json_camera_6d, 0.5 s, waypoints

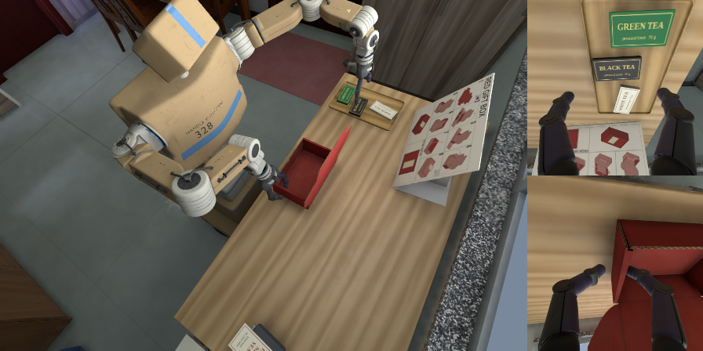R 73 61 968, 48 47 74, 47 -85 24, 28, tips 0 -23 146, 0 22 147. L 432 -370 1098, 27 53 80, 51 -79 35, 126, tips 0 72 146, 0 -71 147. Base. Camera 962, -10 -45 -89
{"right": {"position": [0.073, 0.061, 0.968], "rotation": [-0.740, -0.239, 0.629, 0.474, -0.848, 0.236], "gripper": 0.028, "thumb": [0.000, -0.023, 0.146], "index": [0.000, 0.022, 0.147]}, "left": {"position": [0.432, -0.370, 1.098], "rotation": [-0.819, -0.312, 0.483, 0.506, -0.789, 0.349], "gripper": 0.126, "thumb": [0.000, 0.072, 0.146], "index": [0.000, -0.071, 0.147]}, "base": [0.000, 0.000, 0.000]}

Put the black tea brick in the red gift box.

{"right": {"position": [0.071, 0.059, 0.865], "rotation": [-0.693, -0.507, 0.513, 0.522, -0.843, -0.129], "gripper": 0.066, "thumb": [0.000, -0.042, 0.146], "index": [0.000, 0.041, 0.147]}, "left": {"position": [0.432, -0.370, 1.098], "rotation": [-0.818, -0.312, 0.483, 0.506, -0.789, 0.348], "gripper": 0.126, "thumb": [0.000, 0.072, 0.145], "index": [0.000, -0.070, 0.146]}, "base": [0.000, 0.000, 0.000]}
